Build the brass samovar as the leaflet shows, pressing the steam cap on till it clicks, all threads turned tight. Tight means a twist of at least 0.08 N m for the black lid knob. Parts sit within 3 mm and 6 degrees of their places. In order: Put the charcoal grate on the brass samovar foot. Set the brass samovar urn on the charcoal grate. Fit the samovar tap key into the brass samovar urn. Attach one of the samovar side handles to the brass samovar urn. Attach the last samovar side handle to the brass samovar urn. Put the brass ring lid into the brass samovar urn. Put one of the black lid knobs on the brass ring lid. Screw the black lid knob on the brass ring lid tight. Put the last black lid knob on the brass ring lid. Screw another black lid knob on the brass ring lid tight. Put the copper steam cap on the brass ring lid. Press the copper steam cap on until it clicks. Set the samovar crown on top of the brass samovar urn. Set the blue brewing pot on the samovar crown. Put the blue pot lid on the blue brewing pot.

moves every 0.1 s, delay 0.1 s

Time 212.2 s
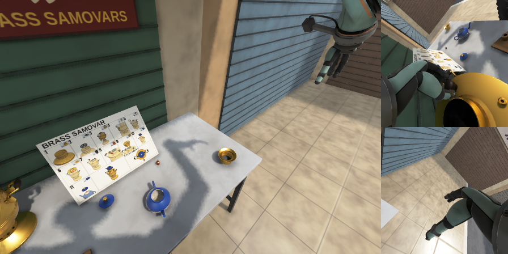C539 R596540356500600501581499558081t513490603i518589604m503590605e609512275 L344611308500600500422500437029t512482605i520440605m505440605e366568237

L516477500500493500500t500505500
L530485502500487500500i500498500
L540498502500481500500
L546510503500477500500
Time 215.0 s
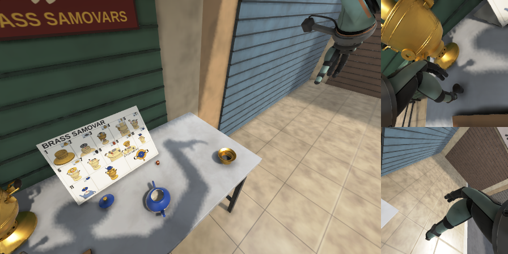C539 R596540356500600501581499558081t513490603i518589604m503590605e609512276 L365656271500600500587500450042t512488605i520434605m505433605e375584190

L498523499
L499522499
L500516499e503509504
L501508499
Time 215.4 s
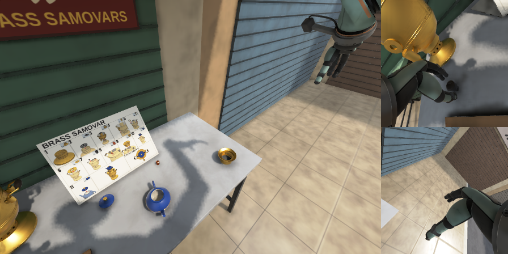C539 R596540356500600501581499558081t513490603i518589604m503590605e609512276 L365664270500600500587500450042t512488605i520434605m505433605e377589191

hold
L501499499
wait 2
Lt500496500i500502501m500503500
Lt500494500i500504501m500505500
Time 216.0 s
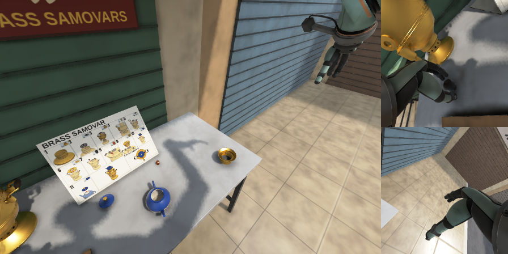C539 R596540356500600501581499558081t513490603i518589604m503590605e609512276 L365666270500600500587500450042t512488605i520434605m505433605e377590191

Lt500494500i500505500m500505500
Lt500494500i500506500m500505500
Lt500495500i500506500m500505500
Lt500495500i500505500m500505500
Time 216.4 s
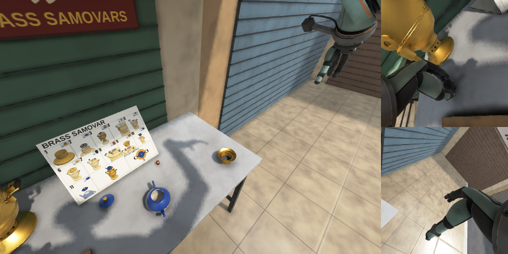C539 R596540356500600501581499558081t513490603i518589604m503590605e609512276 L365666270500600500587500450029t512481605i520440606m505439605e377590191

Lt500495500i500506500m500505500
Lt500495500i500506500m500505500
Lt500500499i500501500m500505500
Lt500497499i500502499m500501500
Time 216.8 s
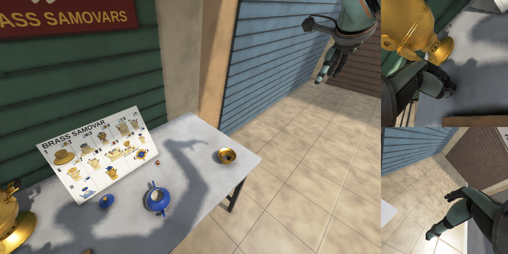C539 R596540356500600501581499558081t513490603i518589604m503590605e609512276 L365666270500600500587500450020t512478605i520445606m505445605e377590191

Lt501490497i500505498m500502498
Lt502484496i499508498m500504498
Lt502483496m500506498
Li499508498
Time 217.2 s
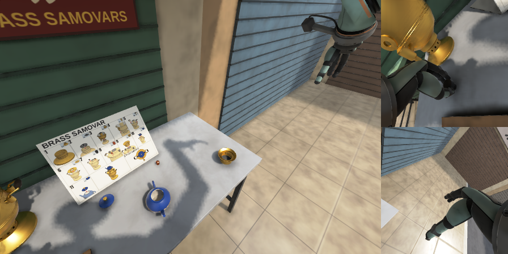C539 R596540356500600501581499558081t513490603i518589604m503590605e609512276 L365666270500600500587500450018t513476604i520445606m506445605e377590191

Li499509497m499507497
hold
Lt502485495
L500496499
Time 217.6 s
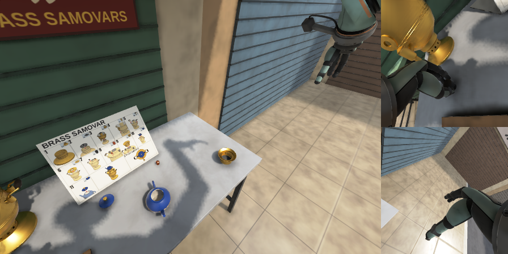C539 R596540356500600501581499558081t513490603i518589604m503590605e609512276 L365666270500600500587500450018t513476605i521446605m505445605e377590191

L500483499500499500500
L500469499500497500500
L500457500500494500500e491480498
L500449500500491500500t502483495i498510498e490477500
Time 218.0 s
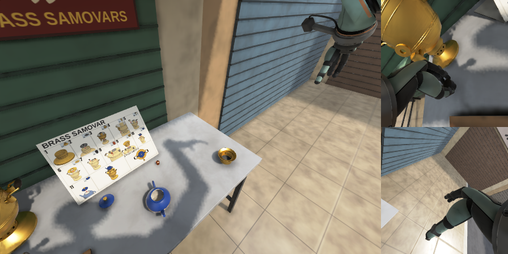C539 R596540356500600501581499558081t513490603i518589604m503590605e609512276 L365656270500600500588500453018t513476605i521446605m505446605e376586190

L501446500499489500500i498510497e491480502
L500446499499488500500e492482504
L499446500500487500500e490478509
L497446502500486500500
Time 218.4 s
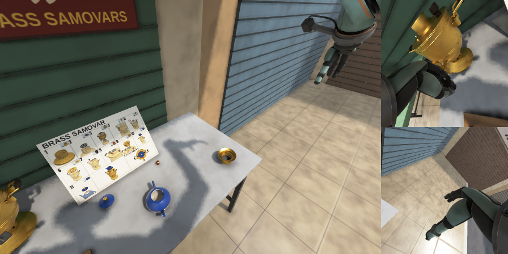C539 R596540356500600501581499558081t513490603i518589604m503590605e609512276 L365634271500600500595500469017t513476605i521446606m505446605e372577190

L493447506500486500500
L487450511499487500500
L479456519499488500500
L473465525500488501500
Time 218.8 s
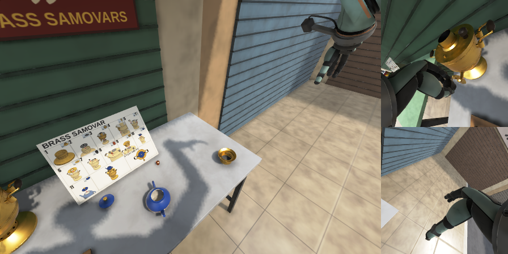C539 R596540356500600501581499558081t513490603i518589604m503590605e609512276 L360612275501600500599499488017t512476605i521446606m505446605e367565197

L470477528500490501500
L471488526500493500500
L482494515501496500500
L494497503
